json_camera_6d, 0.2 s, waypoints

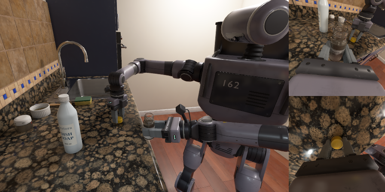R -132 114 751, -3 92 39, 55 -31 77, 38. L 13 123 560, -94 5 35, 31 -36 88, 42. Camera 425, 3 -92 -39
{"right": {"position": [-0.132, 0.114, 0.751], "rotation": [-0.832, -0.234, 0.503, 0.554, -0.308, 0.774], "gripper": 0.038}, "left": {"position": [0.013, 0.123, 0.560], "rotation": [-0.168, -0.933, -0.320, 0.310, -0.358, 0.881], "gripper": 0.042}}

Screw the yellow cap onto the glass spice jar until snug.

{"right": {"position": [-0.125, 0.088, 0.733], "rotation": [-0.873, -0.209, 0.440, 0.487, -0.326, 0.811], "gripper": 0.000}, "left": {"position": [0.013, 0.123, 0.560], "rotation": [-0.168, -0.933, -0.319, 0.310, -0.358, 0.881], "gripper": 0.033}}
